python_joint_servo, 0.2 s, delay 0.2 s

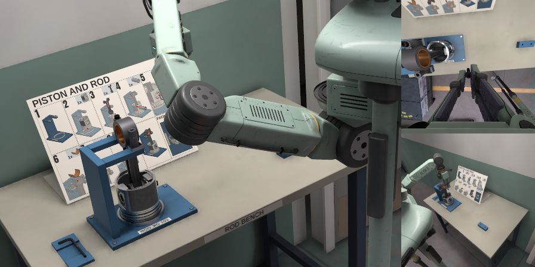R joints -61 112 61 102 60 112 -23, 637 27 1081, 0 -1 -100, -49 -87 1, 10. Torso joints 609. Base. Camera -239 1142 1711, 53 -71 -47, -83 -54 -11
arm.servo_j([-1.056, 1.949, 1.060, 1.773, 1.051, 1.947, -0.405])
arm.gripper.move(0.010)
torso.move(0.609)
base.move(0.000, 0.000, 0.000)

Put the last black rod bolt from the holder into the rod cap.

arm.servo_j([-1.131, 1.974, 1.110, 1.531, 1.141, 2.014, 0.103])
arm.gripper.move(0.000)
